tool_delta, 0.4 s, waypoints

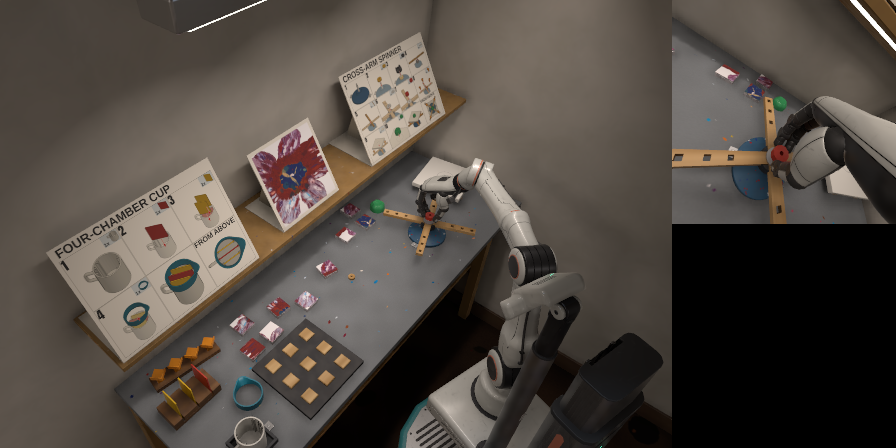R 345 1302 1381, -2 100 0, -68 -2 73, 22, tips 21 43 176, 34 87 177, 9 86 178, -15 61 79, -31 59 72. Base. Camera 2202, 0 70 71, 100 0 0

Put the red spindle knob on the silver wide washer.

R500500501499498548485t503524492i497488496m500489496r500500500l501500500 B500500500
